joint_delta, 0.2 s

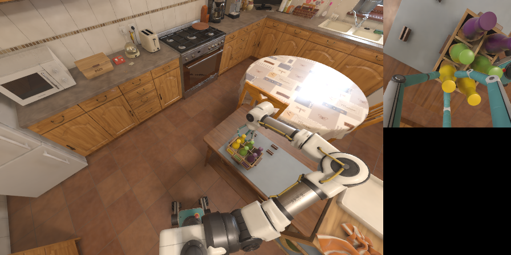R joints -20 127 19 105 121 -71 -100, 536 -447 165, -1 2 -100, -56 83 2, 39, tips 0 -25 199, 22 12 199, -23 13 200. Torso joints 269. Base. Camera 140 -18 981, 54 -6 -84, -13 -99 0

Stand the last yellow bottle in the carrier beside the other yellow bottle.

R518505510487516471493499t500499500i500500500m501500500 B500500500
